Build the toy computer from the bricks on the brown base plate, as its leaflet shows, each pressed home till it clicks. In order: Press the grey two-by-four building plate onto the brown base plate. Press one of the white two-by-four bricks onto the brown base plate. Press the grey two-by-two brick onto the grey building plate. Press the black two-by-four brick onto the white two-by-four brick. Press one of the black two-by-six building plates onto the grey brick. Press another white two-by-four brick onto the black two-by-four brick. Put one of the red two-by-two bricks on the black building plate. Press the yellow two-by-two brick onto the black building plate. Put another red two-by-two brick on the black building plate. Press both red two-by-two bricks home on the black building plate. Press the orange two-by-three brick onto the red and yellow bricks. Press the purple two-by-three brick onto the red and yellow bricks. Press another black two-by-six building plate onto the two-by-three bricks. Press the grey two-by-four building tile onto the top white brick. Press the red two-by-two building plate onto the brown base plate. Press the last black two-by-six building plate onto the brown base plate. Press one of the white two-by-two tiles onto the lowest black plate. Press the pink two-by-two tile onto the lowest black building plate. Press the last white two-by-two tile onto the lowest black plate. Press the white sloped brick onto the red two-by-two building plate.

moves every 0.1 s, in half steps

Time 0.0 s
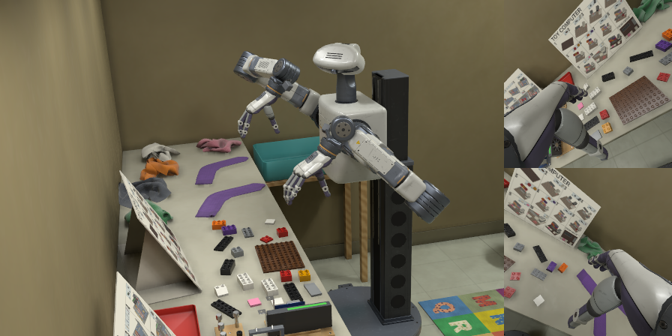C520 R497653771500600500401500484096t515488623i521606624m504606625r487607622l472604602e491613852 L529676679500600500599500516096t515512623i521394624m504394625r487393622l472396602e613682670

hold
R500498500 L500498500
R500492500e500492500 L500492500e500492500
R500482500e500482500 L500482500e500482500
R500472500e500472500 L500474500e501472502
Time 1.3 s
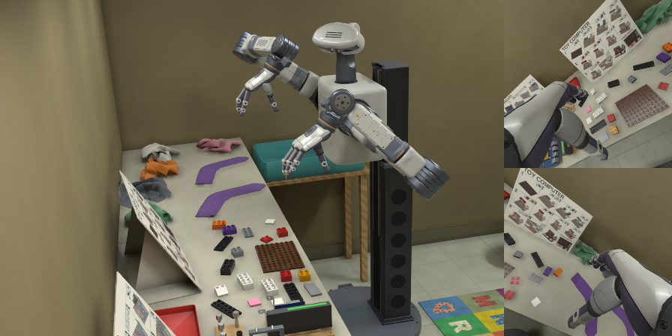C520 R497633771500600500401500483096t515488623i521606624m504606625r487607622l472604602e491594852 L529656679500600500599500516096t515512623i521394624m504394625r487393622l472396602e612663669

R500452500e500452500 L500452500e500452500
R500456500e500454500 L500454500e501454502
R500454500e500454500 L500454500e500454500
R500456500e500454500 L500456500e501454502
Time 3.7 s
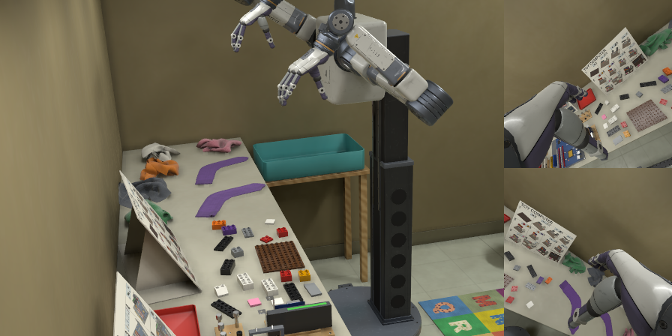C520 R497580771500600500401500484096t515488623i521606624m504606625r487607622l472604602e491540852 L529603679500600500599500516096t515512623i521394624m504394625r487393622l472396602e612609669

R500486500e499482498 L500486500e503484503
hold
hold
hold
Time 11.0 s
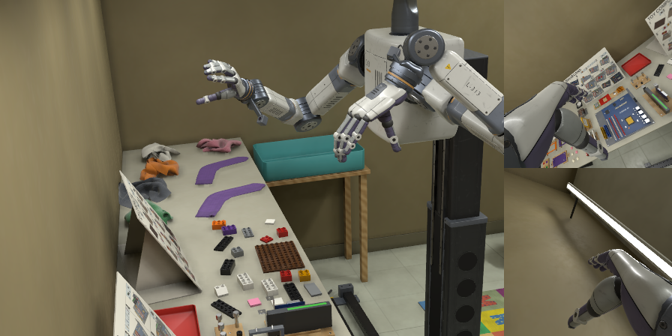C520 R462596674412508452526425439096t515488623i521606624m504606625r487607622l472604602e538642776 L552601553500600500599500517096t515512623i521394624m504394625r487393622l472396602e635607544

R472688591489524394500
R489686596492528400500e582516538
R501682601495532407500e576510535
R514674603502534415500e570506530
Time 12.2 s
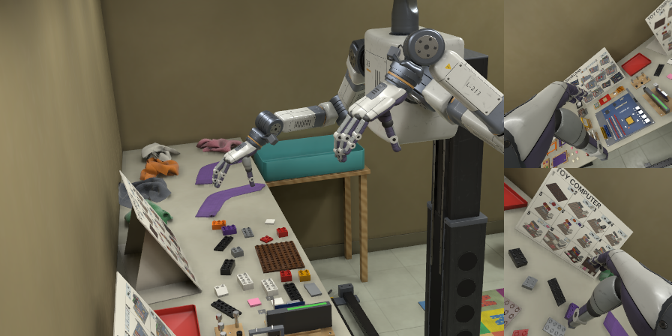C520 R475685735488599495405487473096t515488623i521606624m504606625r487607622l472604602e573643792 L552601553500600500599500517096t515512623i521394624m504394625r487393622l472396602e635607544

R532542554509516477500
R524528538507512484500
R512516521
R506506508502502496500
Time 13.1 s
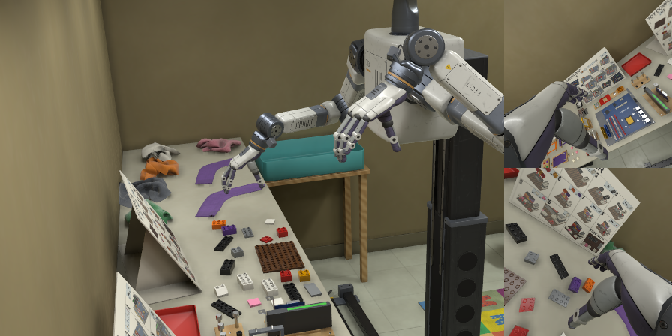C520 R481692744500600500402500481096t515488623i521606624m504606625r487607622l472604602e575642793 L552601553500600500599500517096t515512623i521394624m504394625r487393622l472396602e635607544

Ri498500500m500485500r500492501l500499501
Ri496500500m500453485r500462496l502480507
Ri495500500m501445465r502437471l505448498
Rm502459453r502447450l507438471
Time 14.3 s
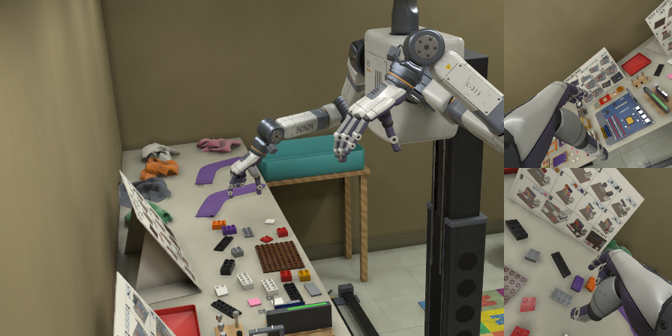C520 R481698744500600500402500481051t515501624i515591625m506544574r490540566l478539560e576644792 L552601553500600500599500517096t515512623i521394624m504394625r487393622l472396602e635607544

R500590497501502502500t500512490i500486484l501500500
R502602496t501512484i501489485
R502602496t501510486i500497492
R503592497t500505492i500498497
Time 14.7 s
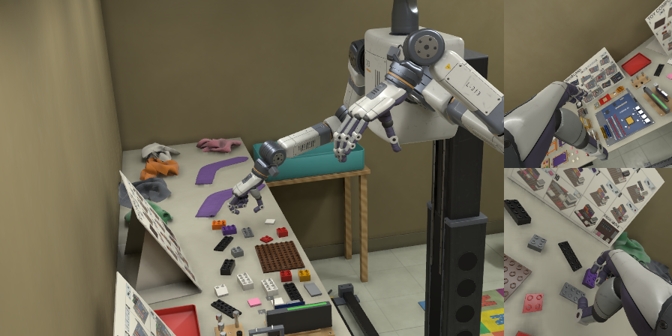C520 R482718743500600500402500482029t517516608i516577608m506544574r490540566l479539560e578651785 L552601553500600500599500517096t515512623i521394624m504394625r487393622l472396602e635607544

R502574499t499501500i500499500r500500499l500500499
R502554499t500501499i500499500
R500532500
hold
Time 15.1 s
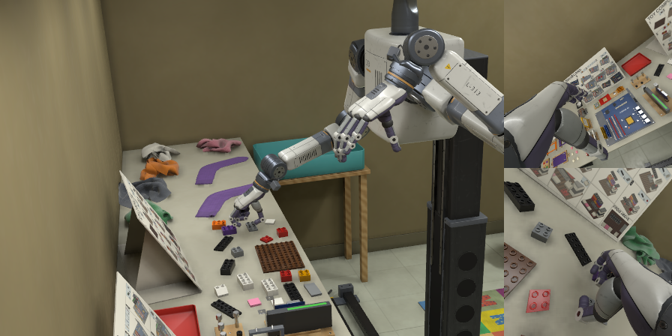C520 R482727743500600500402500482027t516518607i516576608m506544574r490540565l479539559e578654781 L552601553500600500599500517096t515512623i521394624m504394625r487393622l472396602e635607544

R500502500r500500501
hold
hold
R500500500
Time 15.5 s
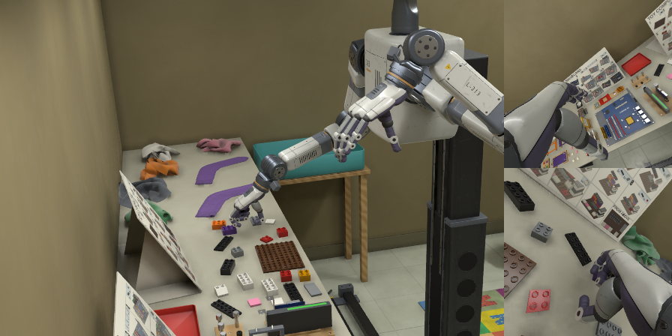C520 R482727743500600500402500482027t517518606i516576608m506544574r490540566l479539559e578654780 L552601553500600500599500517096t515512623i521394624m504394625r487393622l472396602e635607544

R500500503t500501500i500499500
R503500516t500502500i501498500r500500499
R507498533t500501500i500499500r500500499
R510498549r500501500
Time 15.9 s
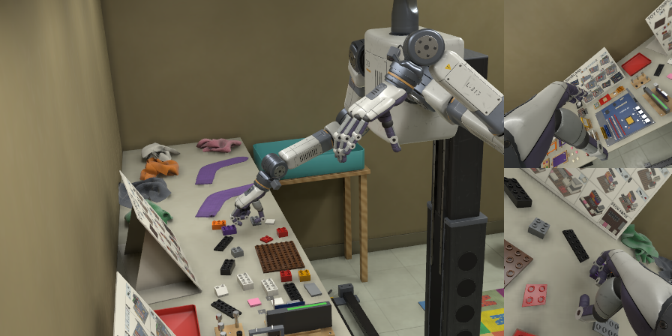C520 R483727747500600500402500482025t516519606i516575608m506544574r490540566l479539559e578653782 L552601553500600500599500517096t515512623i521394624m504394625r487393622l472396602e635607544

R512496561500502500500r500500501l500500501
R513498565
R514498567
R513498568
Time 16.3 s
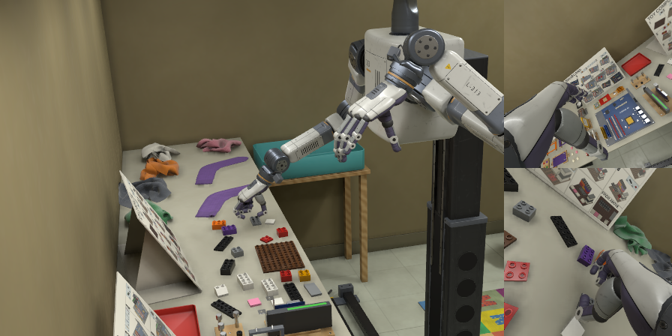C520 R485727760500600500402500482025t516519606i516575608m506544574r490540567l478539560e580647790 L552601553500600500599500517096t515512623i521394624m504394625r487393622l472396602e635607544

R511500566500502500500r500500499
R509504555
R507506539
R505504522
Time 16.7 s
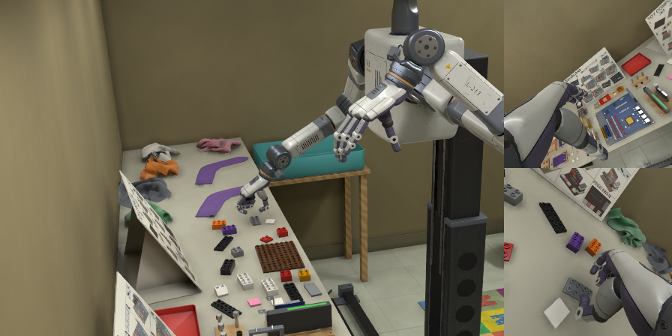C520 R487727769500600500401500483025t516519606i516575608m506544574r490540566l478539560e580641795 L552601553500600500599500517096t515512623i521394624m504394625r487393622l472396602e635607544

hold
hold
hold
R501500504
R505502509
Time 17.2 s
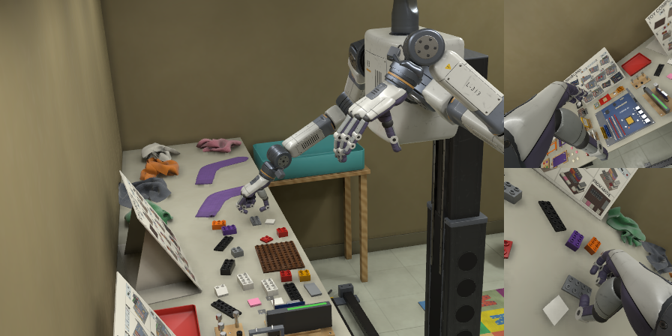C520 R487727770500600500401500483025t516519606i516575608m506544574r490540566l478539560e580640796 L552601553500600500599500517096t515512623i521394624m504394625r487393622l472396602e635607544

R505502509
hold
hold
hold
R500502500
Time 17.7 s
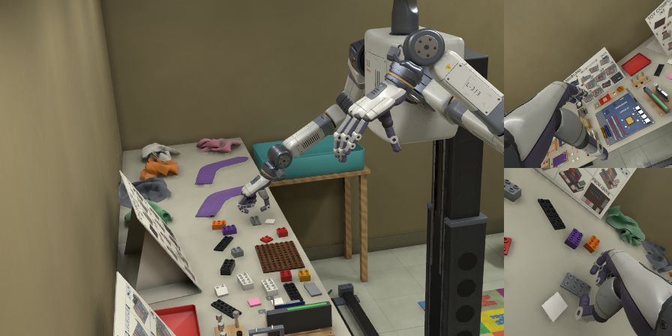C520 R488727771500600500401500483025t516519606i516575608m506544574r490540566l478539560e580639796 L552601553500600500599500517096t515512623i521394624m504394625r487393622l472396602e635607544

R500504500
R500508500
R500510500
R500510500
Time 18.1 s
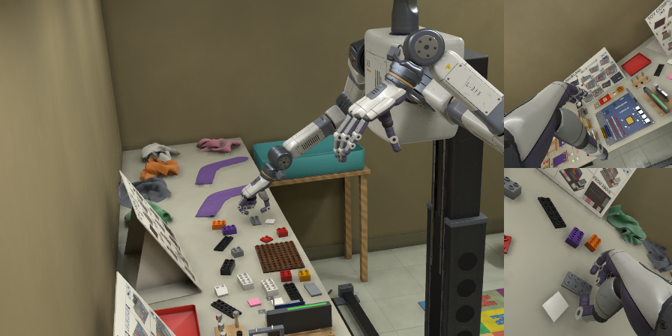C520 R488729771500600500401500483025t516519606i516575608m506544574r490540566l478539560e580640796 L552601553500600500599500517096t515512623i521394624m504394625r487393622l472396602e635607544

R499508498
R500508500
R500510500
R500510500
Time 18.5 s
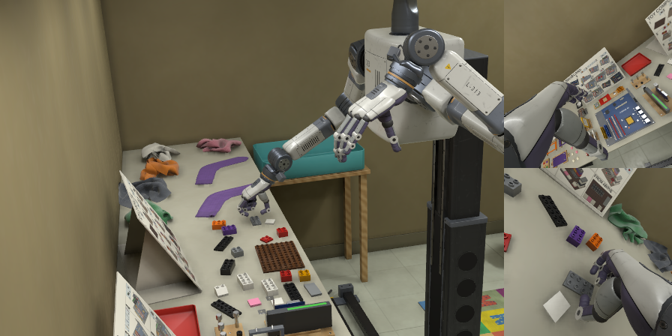C520 R488731771500600500401500483025t516519606i516575608m506544574r490540566l478539560e580641795 L552601553500600500599500517096t515512623i521394624m504394625r487393622l472396602e635607544

R500510500
R500508500
R500508500
R500508500
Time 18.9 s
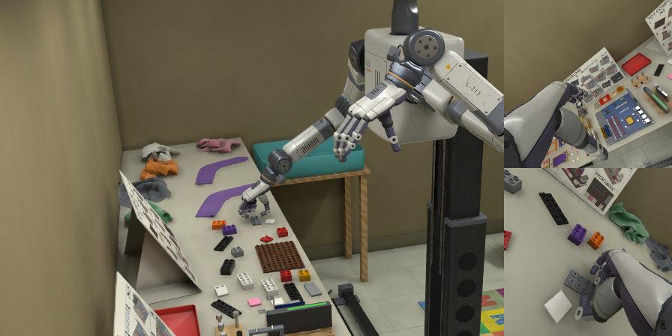C520 R488732771500600500401500483025t516519606i516575608m506544574r490540566l478539560e579642794 L552601553500600500599500517096t515512623i521394624m504394625r487393622l472396602e635607544

R500510500
R500510500
R500508500
R500506500
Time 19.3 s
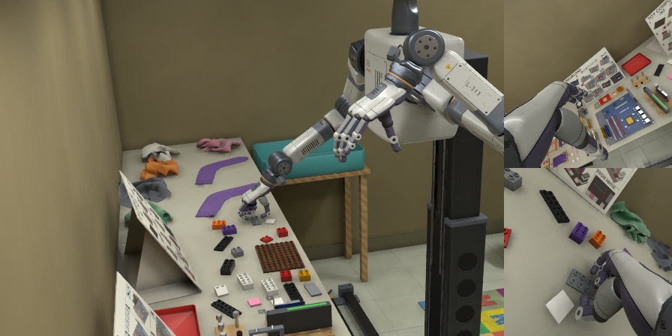C520 R488734771500600500401500483025t516519606i516575608m506544574r490540566l478539560e579642794 L552601553500600500599500517096t515512623i521394624m504394625r487393622l472396602e635607544

R500506500
R500506500
R500506500
R500506500
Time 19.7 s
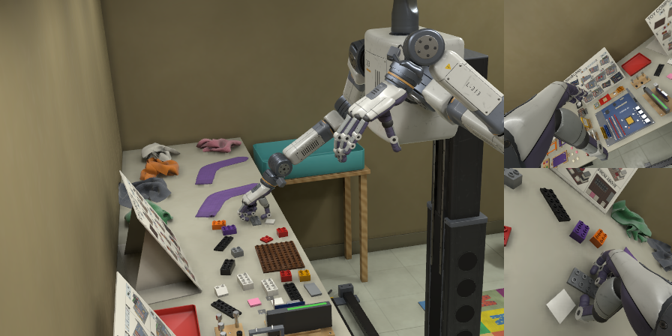C520 R488735771500600500401500483025t516519606i516575608m506544574r490540566l478539560e579643793 L552601553500600500599500517096t515512623i521394624m504394625r487393622l472396602e635607544

R500506500
R500504500
R500504500
R500506500
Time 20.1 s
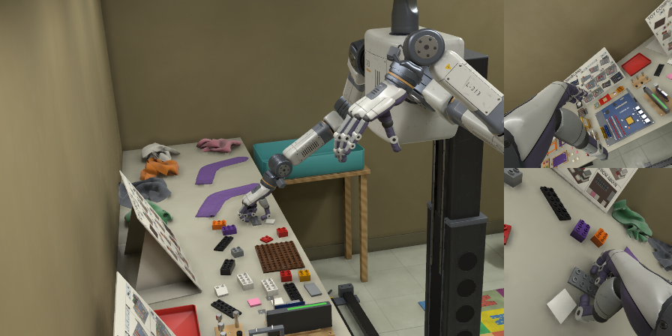C520 R488736771500600500401500483025t516519606i516575607m506544574r490540566l478539560e578643793 L552601553500600500599500517096t515512623i521394624m504394625r487393622l472396602e635607544

R500506500
R500500500
hold
hold
hold
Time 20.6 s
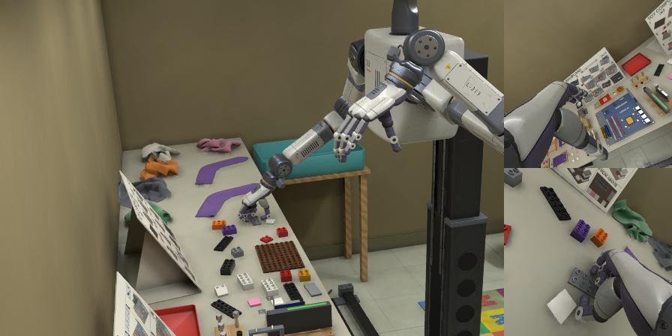C520 R488736771500600500401500483025t516519606i516575607m506544574r490540566l478539560e578643793 L552601553500600500599500517096t515512623i521394624m504394625r487393622l472396602e635607544

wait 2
R500498500t500504500i500495500
hold
Ri501495500
Rt500502500i500495500
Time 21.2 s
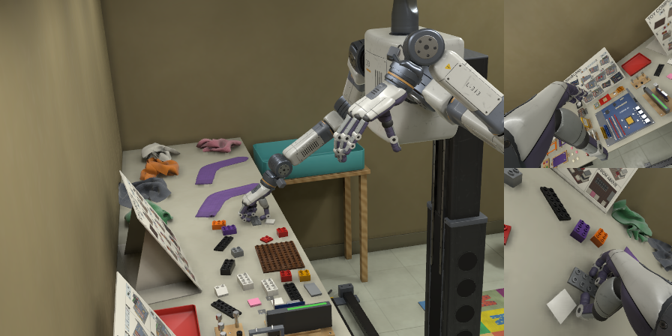C520 R488736771500600500401500483019t516523606i517570607m506544574r490540566l478539560e578643793 L552601553500600500599500517096t515512623i521394624m504394625r487393622l472396602e635607544

Ri500495500
Rt501503500i501495500
Rt500499500i500499500
Rt500503499i500497499m500500499r500500499l500500499
Rm500500497r500501498l500500498
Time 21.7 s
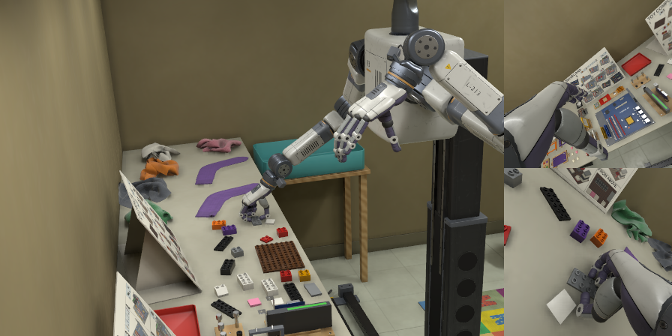C520 R487736771500600500401500483016t517524606i517566608m506544574r490540565l478539559e578643793 L552601553500600500599500517096t515512623i521394624m504394625r487393622l472396602e635607544

Rt501505499i501496499r500500497l501500497
Ri501494498m500500497r500500497
R500498500t500504498m500500497r500500497l501500498
R502488499t500505498i501493497m500500497l500500498
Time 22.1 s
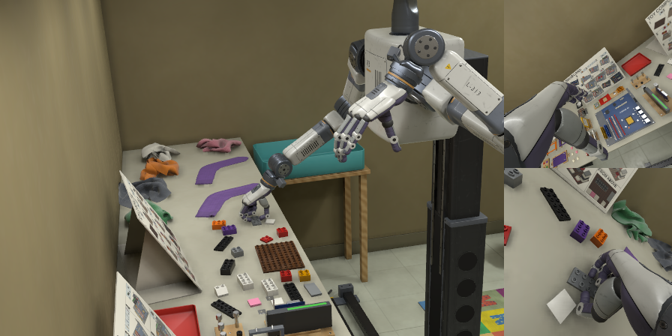C520 R488736771500600500401500483015t517525607i517567608m506544569r490540562l479539556e578643793 L552601553500600500599500517096t515512623i521394624m504394625r487393622l472396602e635607544

R502474493t500506498i501492497m500500497r500501498l500500498
R509460477
R518456453t500507497i502491496m500500497r500501498l500501498
R532464423499502498500
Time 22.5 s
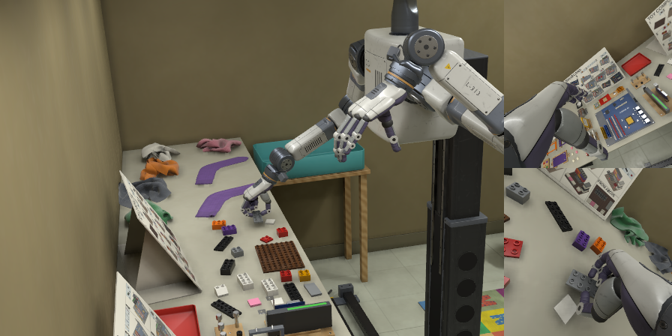C520 R490728765500600500401500483015t517525607i518567608m506544566r490541560l479540554e583642794 L552601553500600500599500517096t515512623i521394624m504394625r487393622l472396602e635607544

R538474400t500508496i502490495m500501498r500501497l500501498
R544482387
R544482385t500509496m500501498l500501498
R545484386r499501498
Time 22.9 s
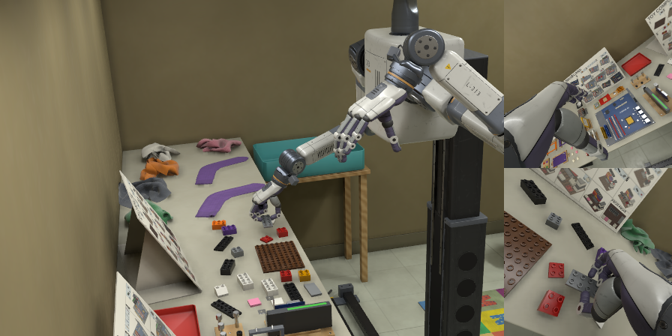C520 R499724744500600500401500484016t517525607i518567608m506545564r490542557l478541552e592651784 L552601553500600500599500517096t515512623i521394624m504394625r487393622l472396602e635607544

R545484386500502500500
R545486386
R547488385
R542498389
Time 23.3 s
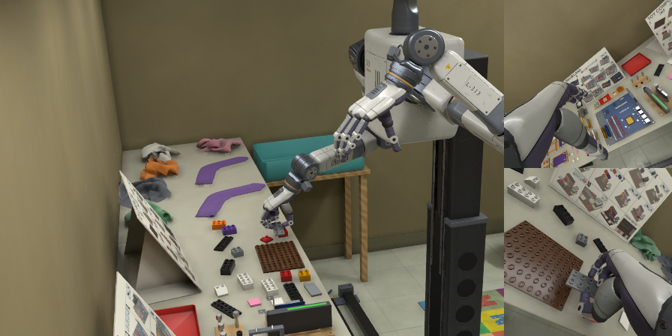C520 R507722722500600500401500485016t517525607i518567608m506545563r490543556l478542551e601659770 L552601553500600500599500517096t515512623i521394624m504394625r487393622l472396602e635607544

R538512400
R529536426500500500500
R518550459
R509548482
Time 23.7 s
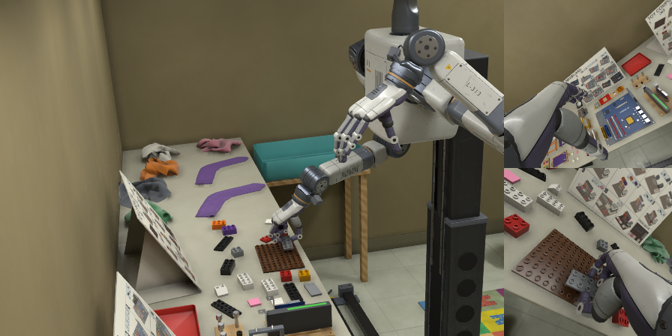C520 R513728709500600500401500485016t517525607i518567608m506545563r490543556l478542551e605664757 L552601553500600500599500517096t515512623i521394624m504394625r487393622l472396602e635607544

R502532496
R500516500
R500506500500502500500
hold
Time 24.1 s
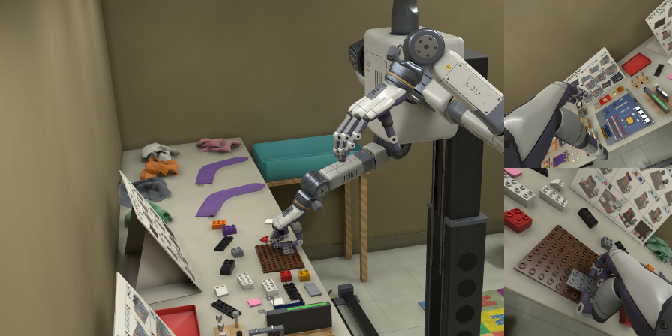C520 R513732708500600500401500486016t517525607i518567608m506545563r490543556l478542551e605664755 L552601553500600500599500517096t515512623i521394624m504394625r487393622l472396602e635607544

R500500500
hold
R498502501
R498502501500502500500
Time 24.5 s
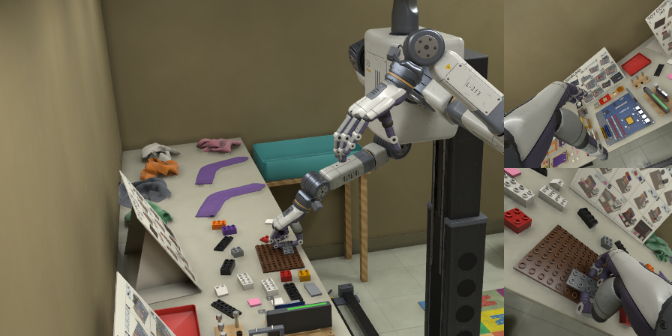C520 R513732708500600500401500486016t517525607i518567608m506545563r490543556l478542551e606664754 L552601553500600500599500517096t515512623i521394624m504394625r487393622l472396602e635607544

R498504501
R498504501
R500506500
R500508500
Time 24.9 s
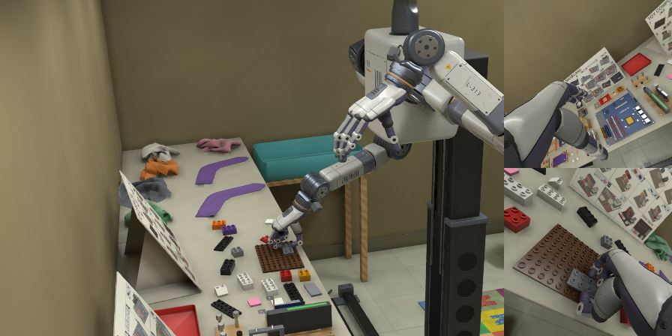C520 R512732709500600500401500487016t517525607i518567608m506545563r490543556l478542551e605665754 L552601553500600500599500517096t515512623i521394624m504394625r487393622l472396602e635607544

R501508502
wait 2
R500504500
hold
Rt500507497i501492497
R500502500t500502499i500497499
R500500500t500499500i500501500
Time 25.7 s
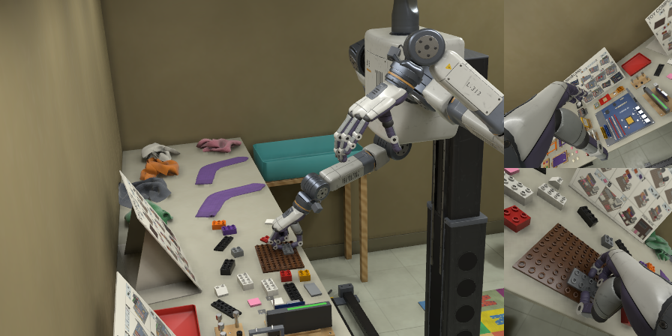C520 R512733709500600500401500487016t517525607i518567608m506545563r490543556l478542551e605665754 L552601553500600500599500517096t515512623i521394624m504394625r487393622l472396602e635607544

Rt500496500i500503500
R500498500t500494501i500505500
R500490500t499497500i499505500m500499502r500499502l500500501
R502482499m500499505r500500504
